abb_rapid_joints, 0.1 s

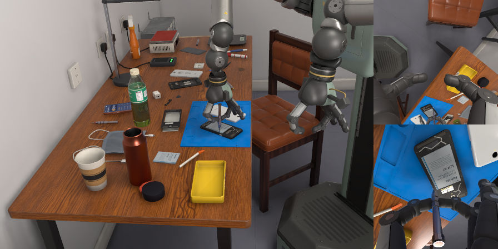R joints 117 21 -134 106 -51 16 -15, 515 -134 61, 0 1 -100, -99 -10 0, 5, tips 0 -13 129, 23 81 144, 0 10 131, -23 81 144. L joints 137 55 -123 125 -77 14 -25, 473 287 217, 18 1 -98, 98 -2 18, 26, tips 0 23 129, 23 -102 129, 0 -21 131, -23 -102 129. Torso joints 630. Base. Camera 1066 996 770, -30 -81 -49, -92 39 -8
T_ROB_R: MoveAbsJ [117.4,21.0,-134.0,105.7,-50.8,16.3,-15.3], vmax, fine, tool0;
T_ROB_R: g_MoveTo 5.1;
T_ROB_R: Set_thumb [0.0,-12.9,128.8];
T_ROB_R: Set_index [23.0,81.0,144.3];
T_ROB_R: Set_middle [0.0,9.9,130.5];
T_ROB_R: Set_ring [-23.0,81.0,144.3];
T_ROB_L: MoveAbsJ [136.9,55.1,-123.2,125.2,-77.0,14.5,-25.4], vmax, fine, tool0;
T_ROB_L: g_MoveTo 26.1;
T_ROB_L: Set_thumb [0.0,23.1,129.1];
T_ROB_L: Set_index [23.0,-102.4,129.1];
T_ROB_L: Set_middle [0.0,-20.7,131.1];
T_ROB_L: Set_ring [-23.0,-102.3,129.3];
Set_torso [629.8];
Set_base [0.0,0.0,0.0];

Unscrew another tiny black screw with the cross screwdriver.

T_ROB_R: MoveAbsJ [117.3,20.9,-134.3,105.3,-50.8,16.7,-44.3], vmax, fine, tool0;
T_ROB_R: g_MoveTo 0.0;
T_ROB_R: Set_thumb [0.0,7.8,112.9];
T_ROB_R: Set_index [23.0,81.5,143.9];
T_ROB_R: Set_middle [0.0,-23.3,98.5];
T_ROB_R: Set_ring [-23.0,81.5,143.9];
T_ROB_L: g_MoveTo 26.5;
T_ROB_L: Set_thumb [0.0,23.6,129.2];
T_ROB_L: Set_index [23.0,-102.1,129.1];
T_ROB_L: Set_middle [0.0,-20.9,131.0];
